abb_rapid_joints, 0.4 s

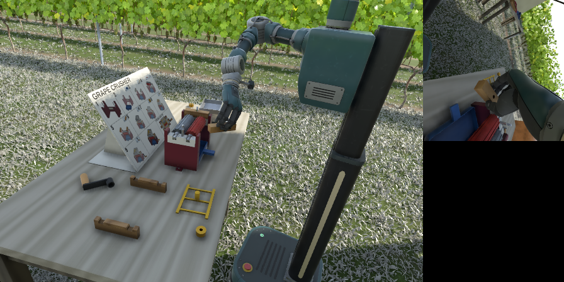R joints 95 22 -112 120 103 -29 -66, 322 146 944, 27 34 -90, -79 62 0, 21, tips 16 28 124, 21 64 126, 5 64 125, -13 59 122, -27 59 110. Torso joints 717. Base. Camera 4 902 1325, 37 -79 -48, -88 -47 8
MoveAbsJ [94.5,21.8,-111.6,120.0,102.9,-28.9,-65.8], vmax, fine, tool0;
g_MoveTo 20.5;
Set_thumb [15.9,28.3,124.1];
Set_index [21.0,63.7,126.2];
Set_middle [4.5,64.0,125.3];
Set_ring [-12.9,59.3,122.1];
Set_little [-27.3,59.4,109.7];
Set_torso [716.6];
Set_base [0.0,0.0,0.0];

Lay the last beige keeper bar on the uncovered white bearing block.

MoveAbsJ [103.0,13.7,-113.4,118.9,78.2,-23.1,-21.3], vmax, fine, tool0;
g_MoveTo 5.6;
Set_thumb [16.7,50.2,117.0];
Set_index [20.3,48.9,121.6];
Set_middle [4.4,58.3,122.7];
Set_ring [-12.3,55.9,121.0];
Set_little [-27.4,59.3,109.7];
Set_base [0.0,0.1,0.0];
